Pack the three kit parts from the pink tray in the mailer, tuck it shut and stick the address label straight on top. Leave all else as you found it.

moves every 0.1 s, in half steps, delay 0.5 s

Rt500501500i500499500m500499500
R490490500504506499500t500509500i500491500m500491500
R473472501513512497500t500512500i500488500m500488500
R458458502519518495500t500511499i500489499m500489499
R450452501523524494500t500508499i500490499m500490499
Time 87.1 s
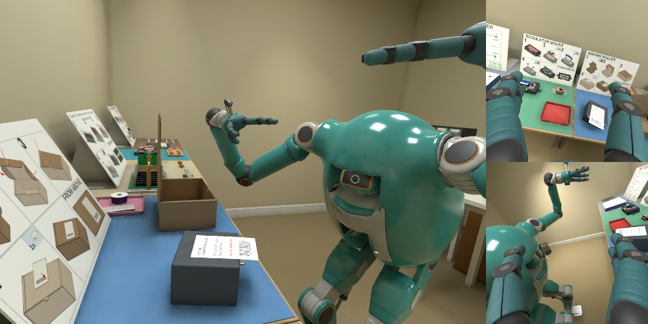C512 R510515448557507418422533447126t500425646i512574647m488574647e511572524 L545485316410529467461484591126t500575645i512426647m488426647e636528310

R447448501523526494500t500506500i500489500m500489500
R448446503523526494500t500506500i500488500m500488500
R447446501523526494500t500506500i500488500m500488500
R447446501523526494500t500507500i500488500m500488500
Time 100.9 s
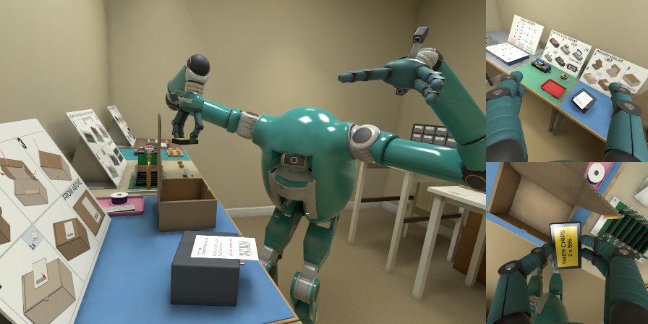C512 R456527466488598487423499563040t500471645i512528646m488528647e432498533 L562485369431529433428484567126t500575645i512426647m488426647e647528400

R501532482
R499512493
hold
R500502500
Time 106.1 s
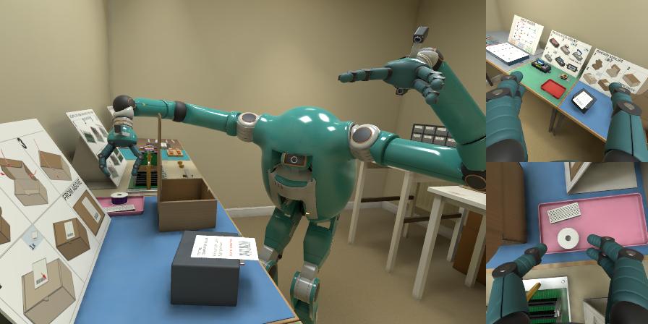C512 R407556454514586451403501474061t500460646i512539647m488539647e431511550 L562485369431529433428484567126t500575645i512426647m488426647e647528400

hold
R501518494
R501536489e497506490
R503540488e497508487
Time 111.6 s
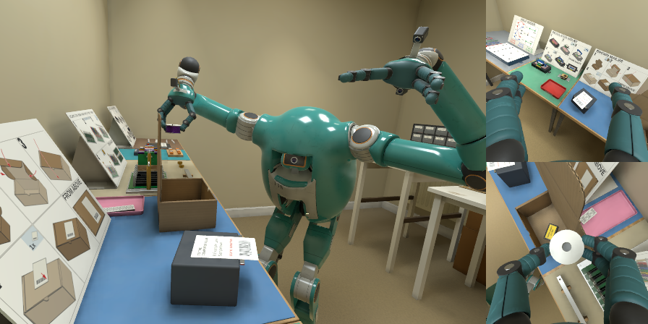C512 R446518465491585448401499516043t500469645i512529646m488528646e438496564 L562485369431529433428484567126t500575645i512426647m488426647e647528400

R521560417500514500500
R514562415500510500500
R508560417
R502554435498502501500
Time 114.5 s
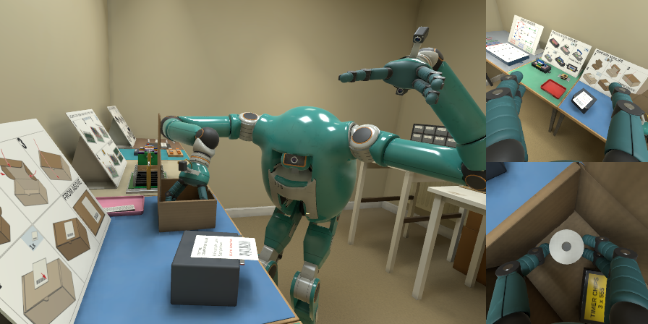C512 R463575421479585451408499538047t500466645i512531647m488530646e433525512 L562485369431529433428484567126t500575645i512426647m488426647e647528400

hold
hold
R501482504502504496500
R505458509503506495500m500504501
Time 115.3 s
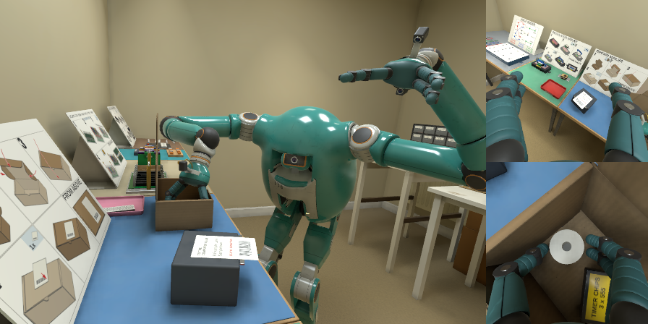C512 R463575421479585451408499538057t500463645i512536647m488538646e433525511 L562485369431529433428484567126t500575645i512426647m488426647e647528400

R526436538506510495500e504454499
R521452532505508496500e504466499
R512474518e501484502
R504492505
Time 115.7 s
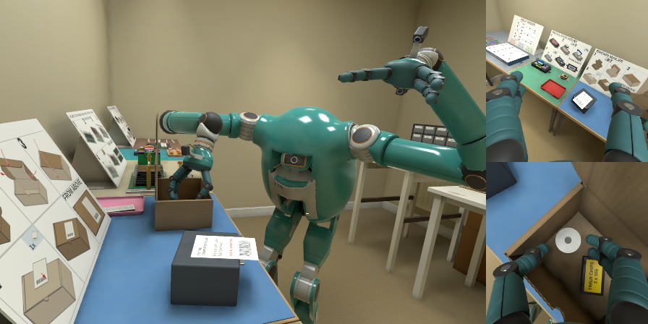C512 R465562424479587455410501544058t500463645i512536647m488540647e433519511 L562485369431529433428484567126t500575645i512426647m488426647e647528400

hold
hold
hold
Rt500494502i500506501m500505501
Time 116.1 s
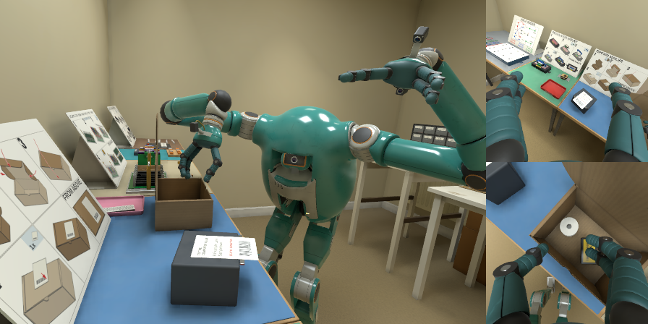C512 R471548432479589460413502550057t500463645i512536647m488537647e434510510 L562485369431529433428484567126t500575645i512426647m488426647e647528400

Rt500484503i500516502m500517502
Rt500473502i500529501m500525501
Rt500472499i500529499m500531498
Rt500479497i500518498
Ri500511498
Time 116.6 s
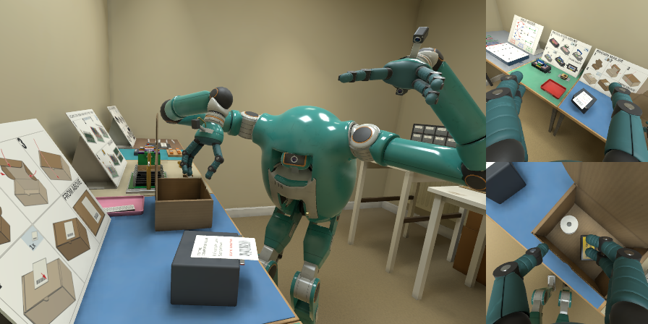C512 R471547433480589460413502550057t500463645i512536647m488537647e434510511 L562485369431529433428484567126t500575645i512426647m488426647e647528400

Rt500494498
Rt500497499
R500496503502502499500t500504500i500496500m500496500
R495476509503504498500t500513500i500488500m500488500
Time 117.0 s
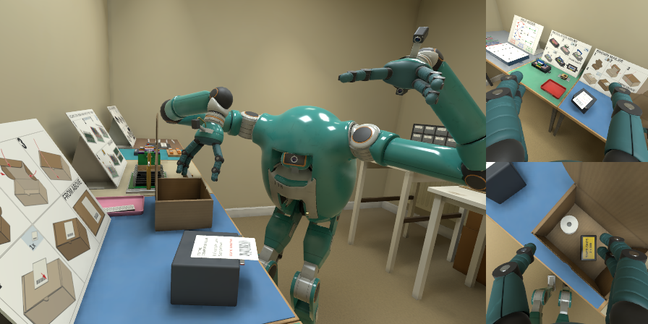C512 R471547433480589460413502550108t500437648i512563649m488562649e434510510 L562485369431529433428484567126t500575645i512426647m488426647e647528400

R489452519503506498500i500489500m500488500
R488426527506508498500t500510499i500490499m500489499
R489408532509510495500t500507500i500490500m500489500
R492400532509510495500t500505500i500489500m500489500e511446507
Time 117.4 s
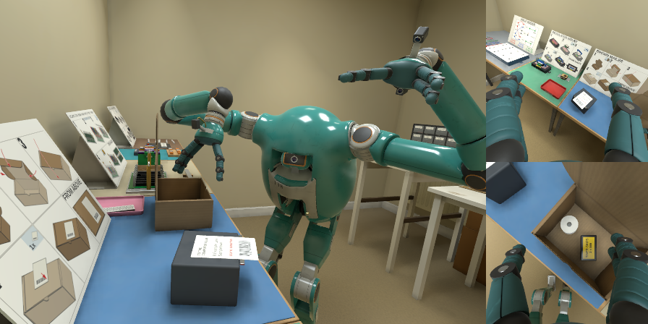C512 R471547433480589460413502550126t500425645i512574647m488573647e434510510 L562485369431529433428484567126t500575645i512426647m488426647e647528400

R494400531509510495500t500505500i500488500m500488500e516430513
R484402528511510494500t500506500i500490500m500495500e518418526
R470404526511512494500t500507500i500496500m500495500e520420535
R452412523509512495500t500508500i500497500m500497500e520432538
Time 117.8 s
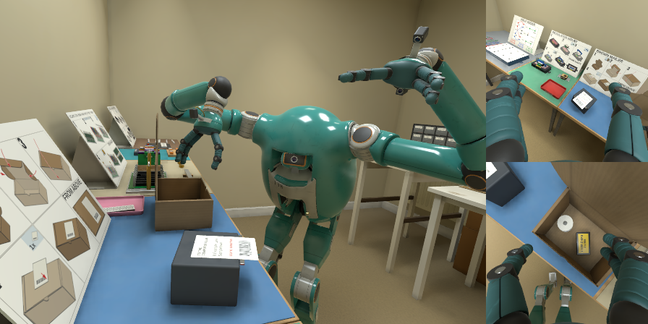C512 R470537437480591464416503554105t500438646i512561647m488560647e434505512 L562485369431529433428484567126t500575645i512426647m488426647e647528400

R437420520509510495500t500498500m500498500e519446533
R422432514508510494500t500502500i500494500m500494500e514464517
R413446506508512494500t500504500i500499500m500499500e510482500
R405464496509512495500e510488490
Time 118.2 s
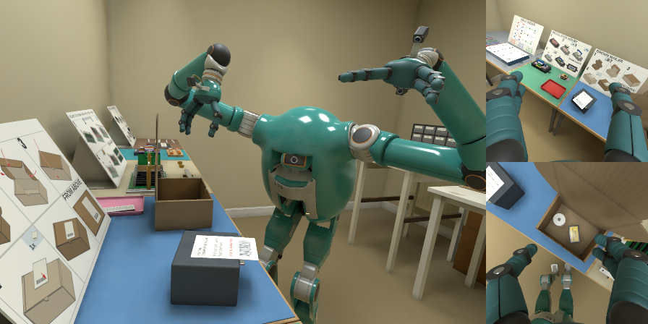C512 R468515444481594471420502560085t500446646i512547647m488547647e437490516 L562485369431529433428484567126t500575645i512426647m488426647e647528400

R404484489509510498500t500504500i500498500m500498500e511488481
R409506483508510497500i500501500m500501500e508496478
R416530478508510497500t500502500i500498500m500498500
R428558473508510497500t500500499i500501500m500502500
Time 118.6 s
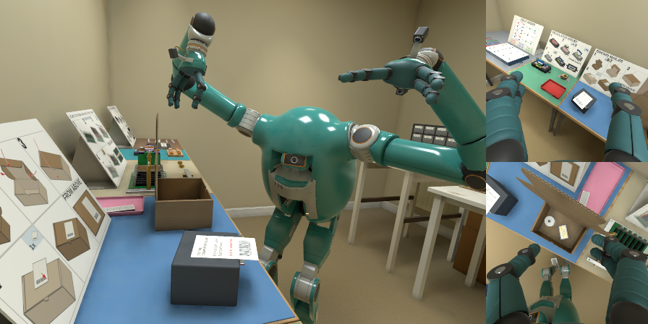C512 R455498449484596479425502566078t500449646i512544647m488544647e441478522 L562485369431529433428484567126t500575645i512426647m488426647e647528400

R438576473508510497500
R452590475509510495500t500499500
R463596479509510495500
R472600481508510497500
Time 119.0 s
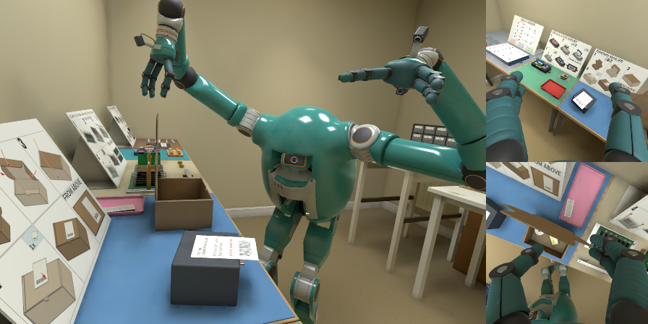C512 R437493448487598485430501571071t500454646i512543647m488542647e443476518 L562485369431529433428484567126t500575645i512426647m488426647e647528400

R478602485506512495500
R484604487508512494500
R487604487509510495500
R490604490509510495500
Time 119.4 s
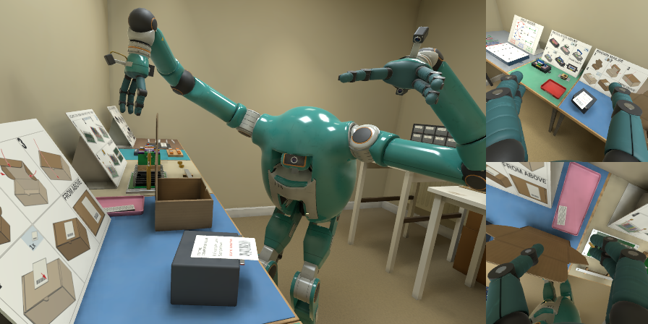C512 R421509442491599494436499577071t500455645i512543647m488544647e442482511 L562485369431529433428484567126t500575645i512426647m488426647e647528400

R492604493508510494500e496542485
R495606497506510495500e496538485
R495602497506510495500
R498586497506508495500
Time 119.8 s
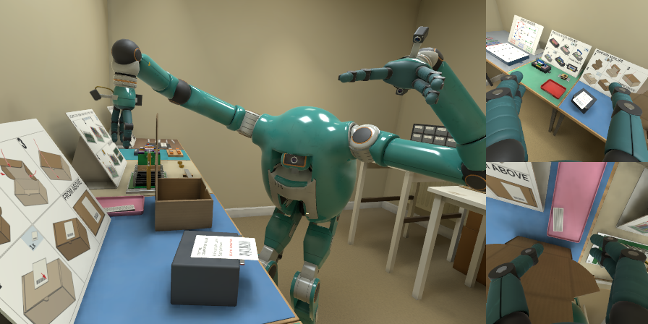C512 R416528439494600500442497581072t500454646i512543647m488544647e440492507 L562485369431529433428484567126t500575645i512426647m488426647e647528400

R499562498505506496500
R500536500
R500514500
hold
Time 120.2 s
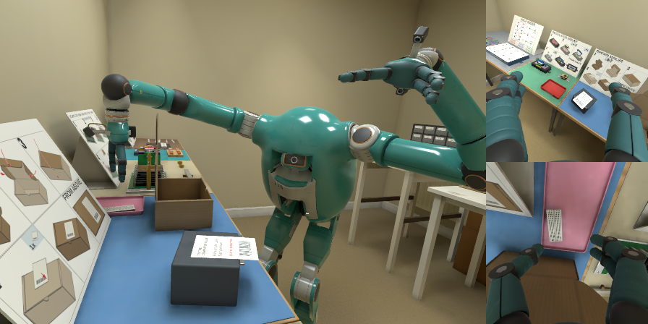C512 R414551437498600507448493585072t500454646i512543647m488544647e439501503 L562485369431529433428484567126t500575645i512426647m488426647e647528400

hold
hold
R500502500
R502506499
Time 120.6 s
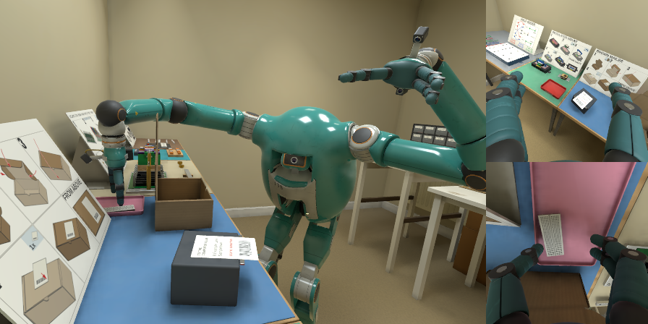C512 R414568436502599511453491588072t500454646i512543647m488544647e439508500 L562485369431529433428484567126t500575645i512426647m488426647e647528400

R502510499
R503510498
R504510499
R503512500
R498512501
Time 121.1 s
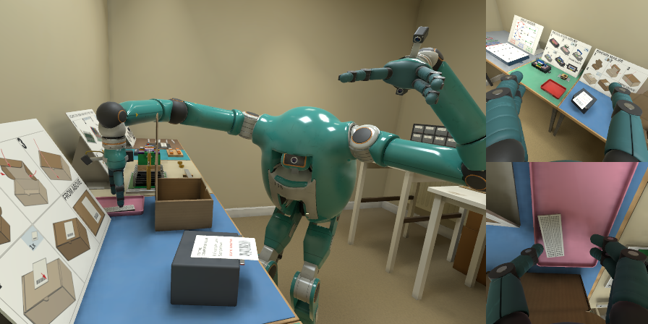C512 R414569436502599511453491588072t500454646i512543647m488544647e439509500 L562485369431529433428484567126t500575645i512426647m488426647e647528400

R500512500
R500512500
R502512499
R500498500
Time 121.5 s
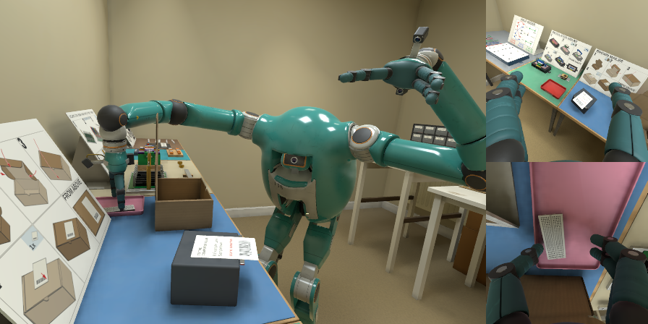C512 R414571436502599511453491588072t500454646i512543647m488544647e439510500 L562485369431529433428484567126t500575645i512426647m488426647e647528400

hold
Rt500498500
hold
Rt500498500
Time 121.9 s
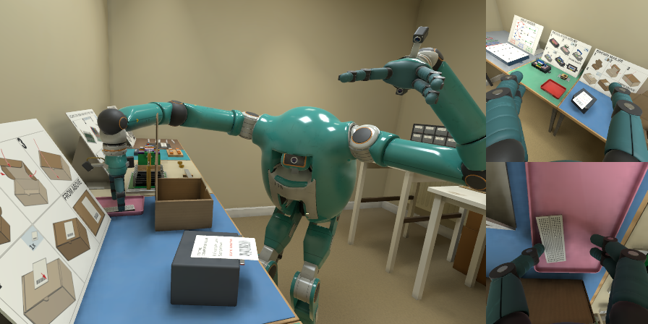C512 R414574436502599511453492588070t500456645i512543647m488544647e438511500 L562485369431529433428484567126t500575645i512426647m488426647e647528400

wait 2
R495502507t500498500
R490502516
R486502524
R487502526
R487502523502500499500t500501500
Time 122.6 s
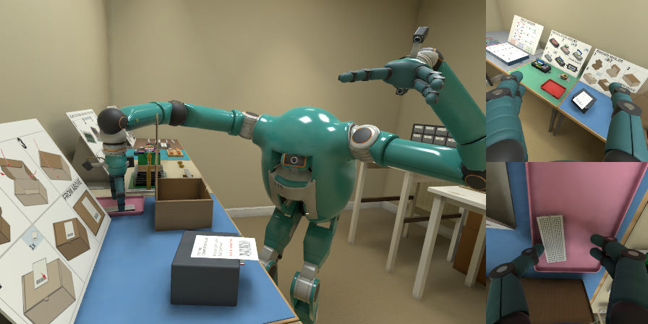C512 R414573436502599511453491588071t500456645i512543647m488544647e438511500 L562485369431529433428484567126t500575645i512426647m488426647e647528400

R488498520
R493490513
R498484504t500499500i500496493m500495493
R500482497498500501500t500499500i500489484m500488484
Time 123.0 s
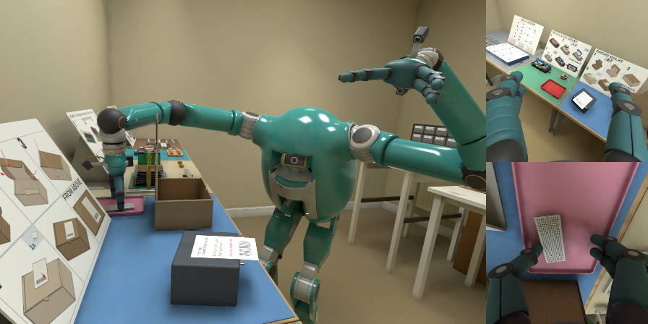C512 R412574440502599511453491588073t500454645i512543647m488544647e437510503 L562485369431529433428484567126t500575645i512426647m488426647e647528400

R502486493497500502500t500504500i500499501m500499501
R506496488491500505500t500504496i500500497m500500497
R506506482485498507500t500508491i500497493m500497493
R506512482483498508500t500510486i500497493m500496493
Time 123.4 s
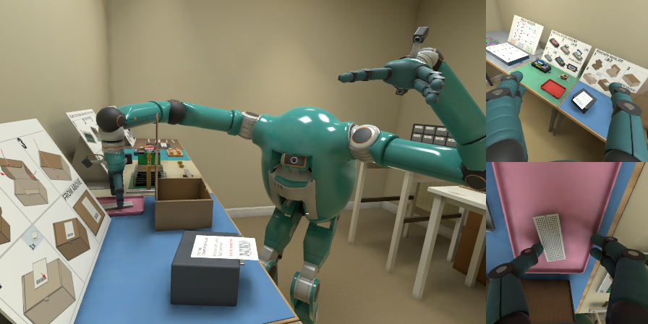C512 R410572443502599511453491588072t500454645i512543647m488544646e436510506 L562485369431529433428484567126t500575645i512426647m488426647e647528400

R508510484487500506500t500506492i500497494m500497494
R504506489492500503500t500501496
R501502494497500502500t500499498
Rt500501498
